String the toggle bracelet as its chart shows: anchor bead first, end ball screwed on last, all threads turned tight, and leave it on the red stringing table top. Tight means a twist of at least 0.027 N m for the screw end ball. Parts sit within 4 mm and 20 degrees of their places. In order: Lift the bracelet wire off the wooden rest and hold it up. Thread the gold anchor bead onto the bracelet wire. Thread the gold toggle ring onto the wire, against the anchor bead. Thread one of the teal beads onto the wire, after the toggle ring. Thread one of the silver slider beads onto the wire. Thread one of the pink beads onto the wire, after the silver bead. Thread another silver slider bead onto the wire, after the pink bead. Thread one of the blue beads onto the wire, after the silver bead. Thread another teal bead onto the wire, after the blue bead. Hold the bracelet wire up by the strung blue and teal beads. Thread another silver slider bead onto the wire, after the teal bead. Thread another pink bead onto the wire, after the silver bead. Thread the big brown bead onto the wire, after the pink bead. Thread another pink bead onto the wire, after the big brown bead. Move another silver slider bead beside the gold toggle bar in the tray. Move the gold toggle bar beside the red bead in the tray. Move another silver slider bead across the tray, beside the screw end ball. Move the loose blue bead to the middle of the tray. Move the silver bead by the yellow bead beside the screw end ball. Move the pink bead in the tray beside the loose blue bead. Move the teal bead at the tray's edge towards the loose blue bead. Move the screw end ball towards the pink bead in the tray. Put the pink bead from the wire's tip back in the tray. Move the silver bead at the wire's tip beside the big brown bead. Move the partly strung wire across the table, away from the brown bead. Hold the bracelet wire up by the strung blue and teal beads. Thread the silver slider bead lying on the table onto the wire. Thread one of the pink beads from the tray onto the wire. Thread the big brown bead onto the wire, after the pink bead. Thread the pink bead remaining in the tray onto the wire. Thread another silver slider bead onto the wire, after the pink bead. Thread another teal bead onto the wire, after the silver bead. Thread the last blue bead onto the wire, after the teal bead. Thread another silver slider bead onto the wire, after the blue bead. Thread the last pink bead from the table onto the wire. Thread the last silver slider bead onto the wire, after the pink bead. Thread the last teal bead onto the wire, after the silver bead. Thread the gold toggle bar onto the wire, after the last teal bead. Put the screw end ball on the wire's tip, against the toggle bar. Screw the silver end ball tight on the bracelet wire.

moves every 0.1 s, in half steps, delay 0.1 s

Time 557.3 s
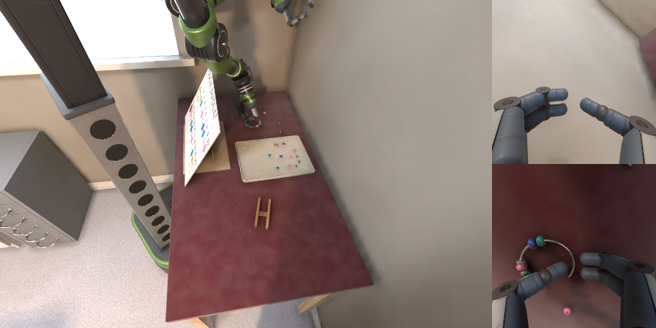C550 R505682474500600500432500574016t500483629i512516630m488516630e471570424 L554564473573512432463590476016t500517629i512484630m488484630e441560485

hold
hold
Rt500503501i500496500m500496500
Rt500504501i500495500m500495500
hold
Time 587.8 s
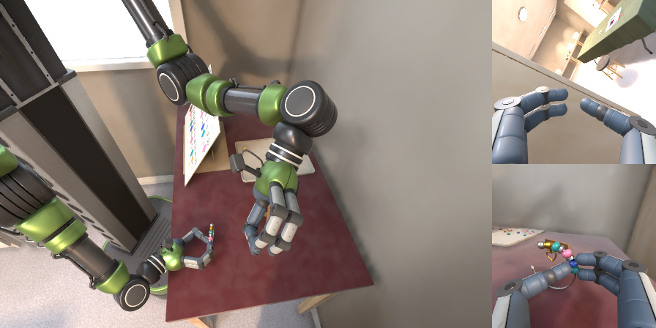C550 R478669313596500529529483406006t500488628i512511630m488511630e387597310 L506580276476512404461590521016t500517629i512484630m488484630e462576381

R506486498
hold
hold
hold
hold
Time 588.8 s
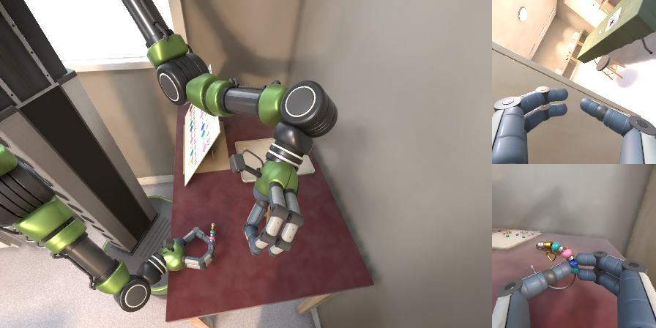C550 R479667312596500529529484406006t500488628i512511630m488511630e386597311 L506580276476512404461590521016t500517629i512484630m488484630e462576381

hold
hold
hold
hold
hold
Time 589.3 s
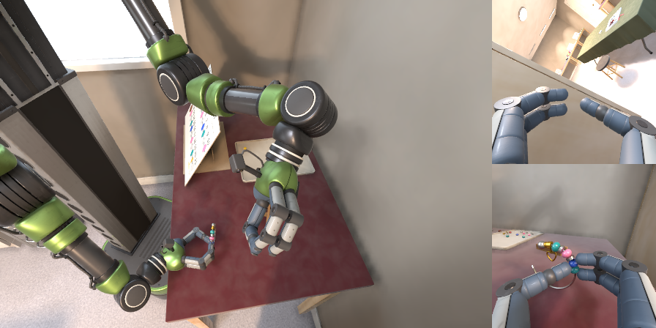C550 R479667312596500529529484406006t500488628i512511630m488511630e386597311 L506580276476512404461590521016t500517629i512484630m488484630e462576381

hold
hold
hold
hold
Rt500504498i500495497m500497499
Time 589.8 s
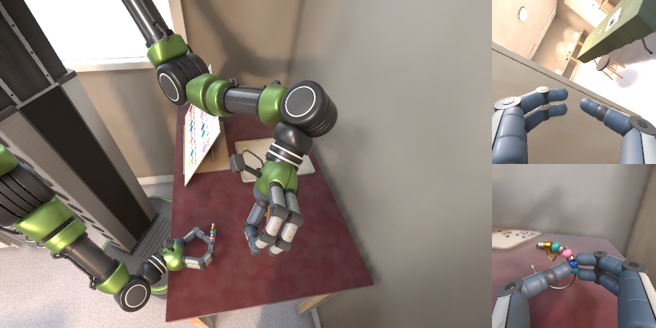C550 R479667312596500529529484406006t500488628i512511630m488511630e386597311 L506580276476512404461590521016t500517629i512484630m488484630e462576381

hold
hold
hold
hold
hold
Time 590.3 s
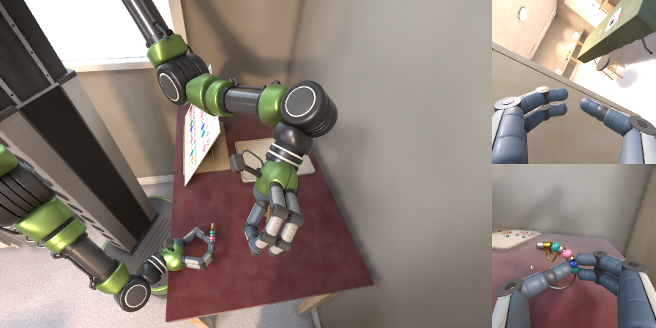C550 R479667312596500529529484406005t500488628i512511630m488511630e386597311 L506580276476512404461590521016t500517629i512484630m488484630e462576381

L502510519505500493500
L508526535510500490500
L514550563515502483500
L521570583518504481500
L524584601519506479500
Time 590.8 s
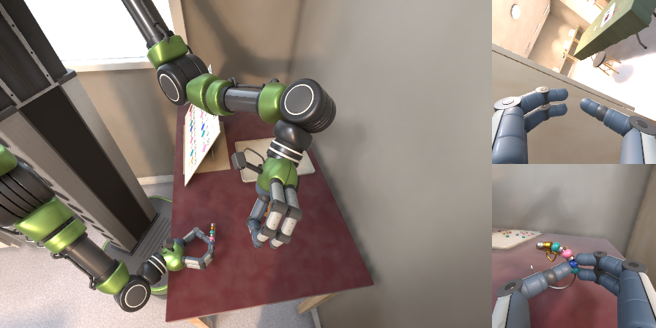C550 R479667312596500529529484406005t500488628i512511630m488511630e386597311 L507584282476518405467591526016t500517629i512484630m488484630e461578383

L526588610519508479500
L527588614519508479500
L527584617519508479500
L527580620519508479500
L526578622519510479500
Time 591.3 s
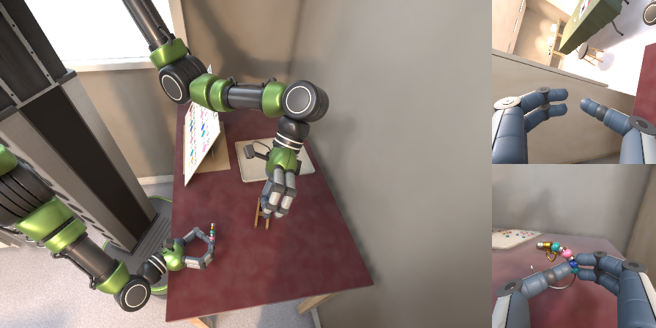C550 R479667312596500529529484406005t500488628i512511630m488511630e386597311 L513601302475533409480590538016t500517629i512484630m488484630e459583392

L528574624518510481500
L528574624518510481500
L529572626518510481500
L527570627518510481500
L526566628518510481500
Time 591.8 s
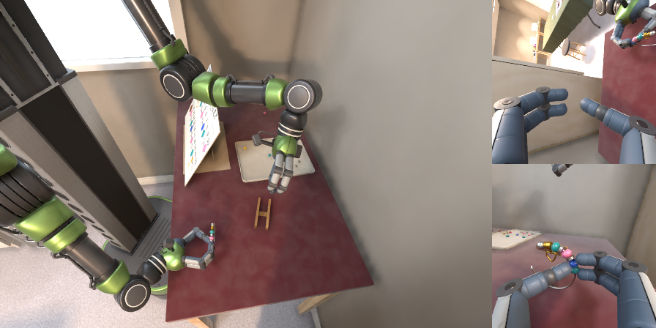C550 R479667312596500529529483406005t500488628i512511630m488511630e386597311 L518616326475547415495587549016t500517629i512484630m488484630e456587400

R498498501 L526564628519510482500
L525562631519510482500
L525560631519510482500
L527560632519510482500
L527558632519510482500
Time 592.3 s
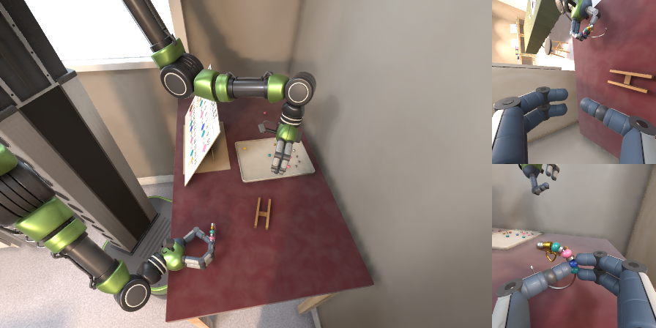C550 R479667312596500529529483406005t500488628i512511630m488511630e386597311 L524629351476559423508580559016t500517629i512484630m488484630e454589408

L525556634519510482500
L522556633520510484500
L524554635520510484500
L525552634522510482500
L525552634522510482500
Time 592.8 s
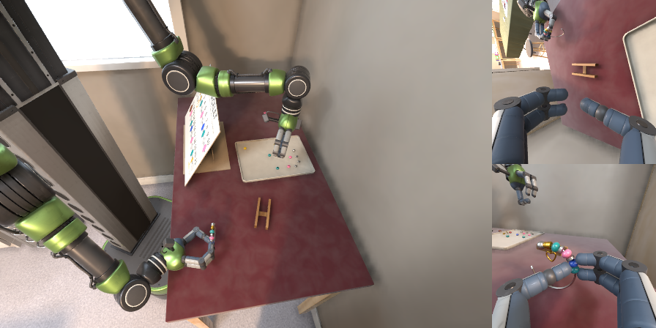C550 R479667313596500529529483406005t500488628i512511630m488511630e386597311 L529640376478570432521571567016t500517629i512484630m488484630e452590414

L524552635522510482500
L522552636522510485500
L522550636522510485500
L521550635522510485500
L522548633523510484500
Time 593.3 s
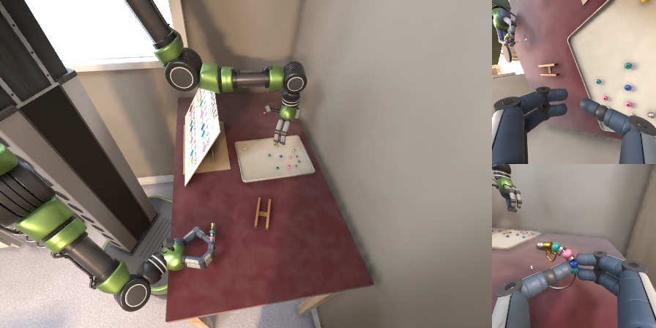C550 R479667313596500529529483406005t500488628i512511630m488511630e386597311 L534650402481580444532559574016t500517629i512484630m488484630e452591420

L521548635524510486500
L521548635526508484500
L521550635526508484500
L520550633527508486500
L520550633527508486500
